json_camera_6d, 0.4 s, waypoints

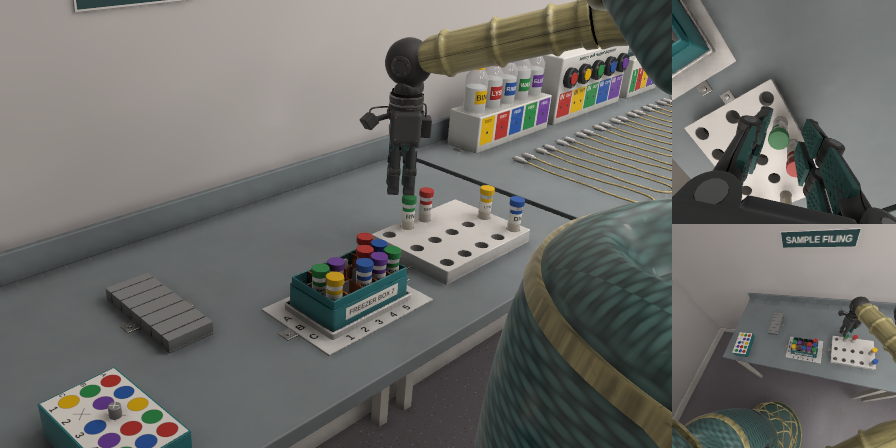R 125 -84 1402, -3 90 43, 4 -43 90, 38. Base. Camera 669, 3 -90 -44
{"arm": {"position": [0.125, -0.084, 1.402], "rotation": [-0.999, -0.042, 0.020, 0.036, -0.430, 0.902], "gripper": 0.038}, "base": [0.000, 0.000, 0.000]}

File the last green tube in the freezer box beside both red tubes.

{"arm": {"position": [0.124, -0.061, 1.412], "rotation": [-0.999, -0.042, 0.020, 0.036, -0.435, 0.900], "gripper": 0.038}, "base": [0.000, 0.000, 0.000]}
